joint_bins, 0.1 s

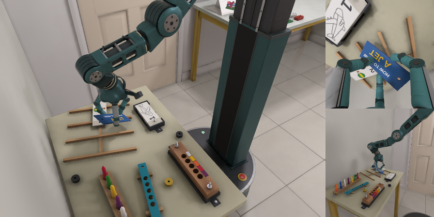R joints -6 40 38 -13 -113 -13, 522 16 78, 7 -6 -100, 94 34 5, 52, tips 0 -25 149, 33 19 152, -34 19 152. Torso joints 766. Base. Camera 654 673 678, -34 -67 -66, -89 46 -1

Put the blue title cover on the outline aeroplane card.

126 126 131 117 128 117 63 128 128 128 128 128 128 128 128 128 128 128 128 128
